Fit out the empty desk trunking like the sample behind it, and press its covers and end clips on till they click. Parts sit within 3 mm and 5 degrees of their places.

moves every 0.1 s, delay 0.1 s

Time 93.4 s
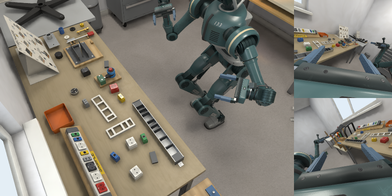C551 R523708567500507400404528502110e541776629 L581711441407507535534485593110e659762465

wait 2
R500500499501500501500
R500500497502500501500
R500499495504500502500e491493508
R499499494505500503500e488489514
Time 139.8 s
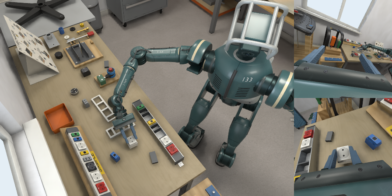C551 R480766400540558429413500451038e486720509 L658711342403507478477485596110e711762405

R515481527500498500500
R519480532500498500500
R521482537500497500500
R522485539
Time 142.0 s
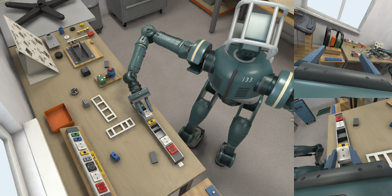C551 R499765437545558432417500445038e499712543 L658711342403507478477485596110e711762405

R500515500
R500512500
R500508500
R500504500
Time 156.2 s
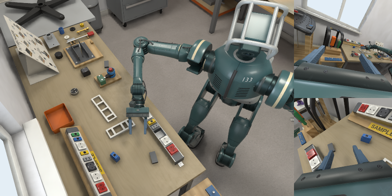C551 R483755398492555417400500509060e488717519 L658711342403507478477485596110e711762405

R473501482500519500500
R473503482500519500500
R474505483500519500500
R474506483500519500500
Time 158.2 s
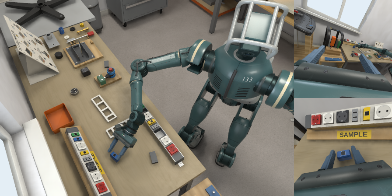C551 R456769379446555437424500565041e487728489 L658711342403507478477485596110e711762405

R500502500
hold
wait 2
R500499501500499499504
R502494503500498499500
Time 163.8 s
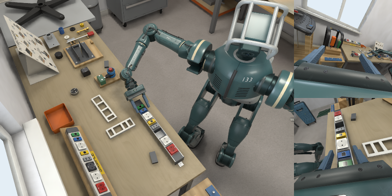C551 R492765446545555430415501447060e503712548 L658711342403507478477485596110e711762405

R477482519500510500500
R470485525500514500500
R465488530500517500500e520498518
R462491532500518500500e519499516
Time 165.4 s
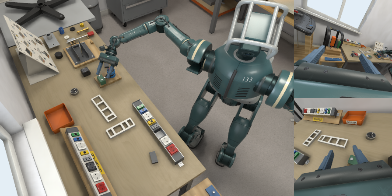C551 R426754500462555426411500546060e519709562 L658711342403507478477485596110e711762405

R462505536500519500500
R462506536500519500500
R462507537500519500500
R462509537500518500500
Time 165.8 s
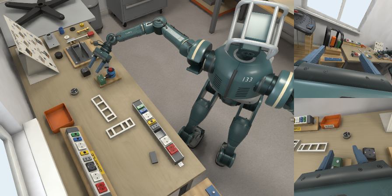C551 R409756516442555439428501569060e514710559 L658711342403507478477485596110e711762405

R466512532500516501500
R472514525500514501500
R480517516500510500500
R486518508501505500500
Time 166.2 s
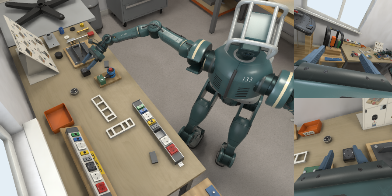C551 R396762526431554452443501582060e508713553 L658711342403507478477485596110e711762405

R492515503501502500500
R497510501
hold
R500501499
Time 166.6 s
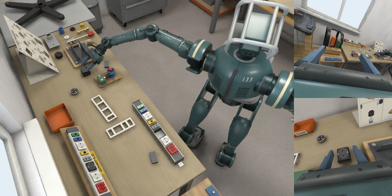C551 R394767527430555454444500583060e505715550 L658711342403507478477485596110e711762405

hold
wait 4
R501501500
hold
hold
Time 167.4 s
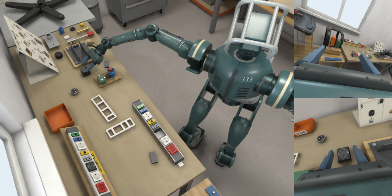C551 R394767527430555453444500583060e505715550 L658711342403507478477485596110e711762405

hold
R498503498
R497506496500499500490
R498508496
R499508499500499500478
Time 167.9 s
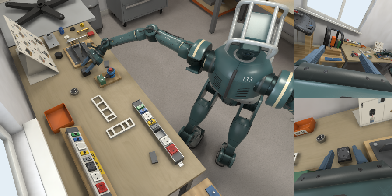C551 R394768526431555453444500583050e504715549 L658711342403507478477485596110e711762405

R499505500
R499502499
R500502500
hold
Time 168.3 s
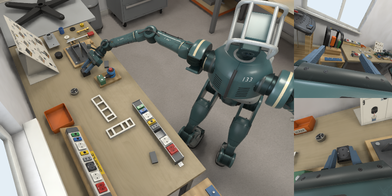C551 R393770526431554452443500582038e503716548 L658711342403507478477485596110e711762405

R500501500500500500493
R500498499500500500504
R503492497500499500500
R506484494500498500500
R513476487500495500500
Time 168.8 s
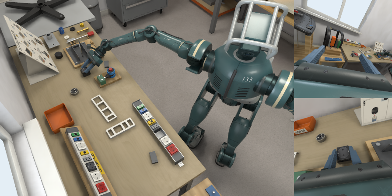C551 R394768525432555452442500582038e505715550 L658711342403507478477485596110e711762405

R519471479500492500500
R526469471500490501500
R531471466500488501500e521489517
R535475463499486500500
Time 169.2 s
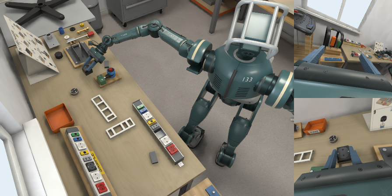C551 R404756515438555444433499574038e513709557 L658711342403507478477485596110e711762405

R537480461499485499500
R538487459500485500500
R539493458500485500500
R539498459500485500500
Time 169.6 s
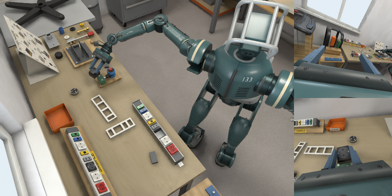C551 R421748498451554432419499558038e519705561 L658711342403507478477485596110e711762405

R540501459500484500500
R540502459499484499500
R540502459499485499500
R541503459500485500500e498504499
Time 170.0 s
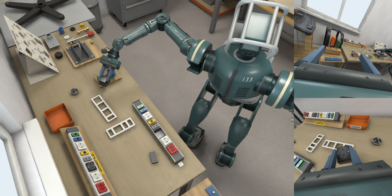C551 R439749481468554422407500538038e520705562 L658711342403507478477485596110e711762405

R541503459500484500500
R541502459500484500500
R540502460500485500500
R541503460500485499500
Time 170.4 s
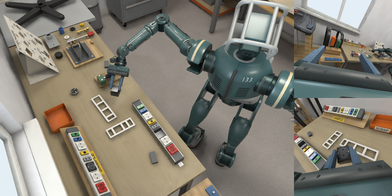C551 R457750463487554417401499515038e518706561 L658711342403507478477485596110e711762405

R540502460500485499500
R540502460500485500500
R541503461500484500500
R541502461500484500500
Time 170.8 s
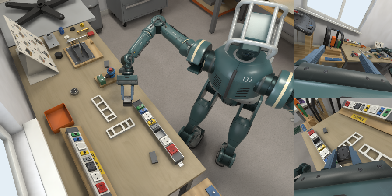C551 R476751446506555417400500492038e510707555 L658711342403507478477485596110e711762405

R541502461500485500500
R541502461500485500500
R540503461499485500500
R540506462499485500500
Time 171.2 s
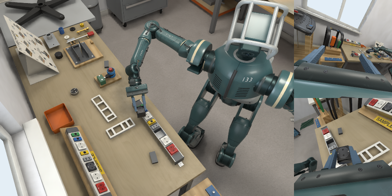C551 R494752430526555420405500469038e500710544 L658711342403507478477485596110e711762405

R539508463500486500500
R535509467500487499500
R529510473500489500500
R520508481500492500500e489508478
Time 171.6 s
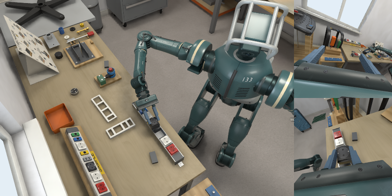C551 R511755415542554427413500450038e491717529 L658711342403507478477485596110e711762405

R512505489500495500500e493501485
R506502495e497499492
Re500502498
hold
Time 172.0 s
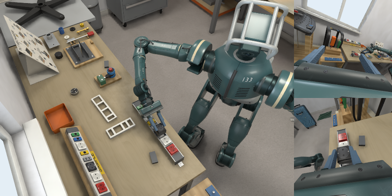C551 R516757411546555430417500445038e490718525 L658711342403507478477485596110e711762405

hold
R499502500
R499505500
R500509500
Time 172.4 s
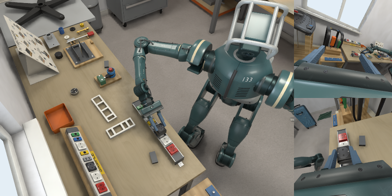C551 R515758411546555430417500445038e490718525 L658711342403507478477485596110e711762405

R500512500
R500513500
R500514500501500500500
R500516500
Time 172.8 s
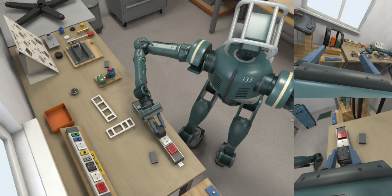C551 R516763411546554430417500445038e490720524 L658711342403507478477485596110e711762405

R500516500
R500512500
R500508500
R500504500
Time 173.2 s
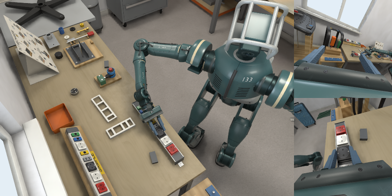C551 R516769411546555430417500445038e489721523 L658711342403507478477485596110e711762405

hold
hold
R500503500501500500511
R500502500
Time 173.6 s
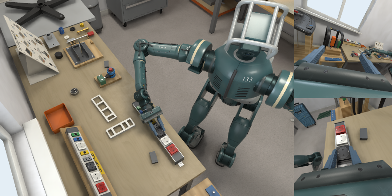C551 R516769411547554430417500445039e489721523 L658711342403507478477485596110e711762405

hold
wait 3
R499501499
hold
R499500499
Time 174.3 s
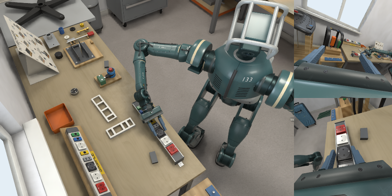C551 R516769411547555431417501445049e489721523 L658711342403507478477485596110e711762405

hold
hold
hold
R500496500500500500504
R500492500
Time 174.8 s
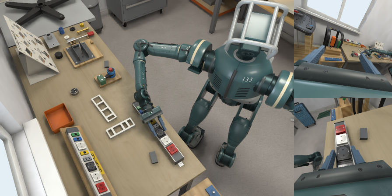C551 R516769411546555431417501445050e489721523 L658711342403507478477485596110e711762405

R498487501500502500525
R495483502500505500500
R491484503501509500500
R486489504501514501500
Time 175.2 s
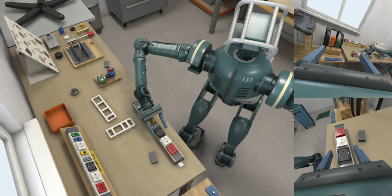C551 R513762412541556428413501451078e490718526 L658711342403507478477485596110e711762405

R483492506501517501500
R482494507502518500500
R481495507502519500500
R480497508502519500500
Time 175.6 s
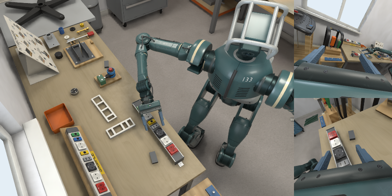C551 R506759414522557421404500473078e493715533 L658711342403507478477485596110e711762405

R480497509502519500500
R480497508502519500500
R480497508502519500500
R481497509503519499500
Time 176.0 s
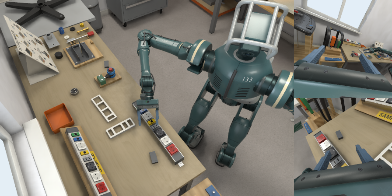C551 R497758417499560420400500501078e495714537 L658711342403507478477485596110e711762405

R480497510503520499500
R480498510502520499500
R480499509502519499500
R481499510502519499500
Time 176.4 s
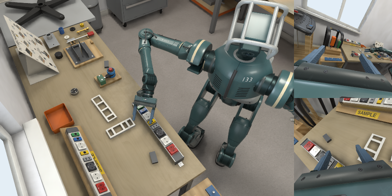C551 R489757421477562425405501531078e495713537 L658711342403507478477485596110e711762405

R481498510502519499500
R481498510502519499500
R482500510502519499500
R482500511502520499500
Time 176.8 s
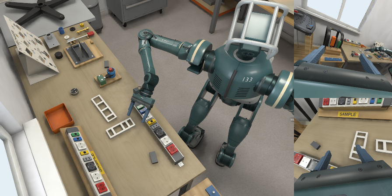C551 R480756425458565437417501556078e494714535 L658711342403507478477485596110e711762405

R482500511502520499500
R482500511502519499500
R482501511502519498500
R483501511501519498500
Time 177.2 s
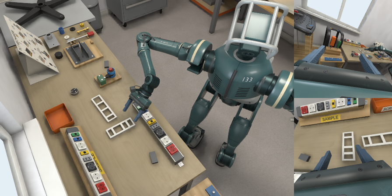C551 R472756430442567454438500578078e492716530 L658711342403507478477485596110e711762405

R483502512501519498500e494500488
R483502512501519498500e494499487
R483502511501519498500
R483503512501519498500
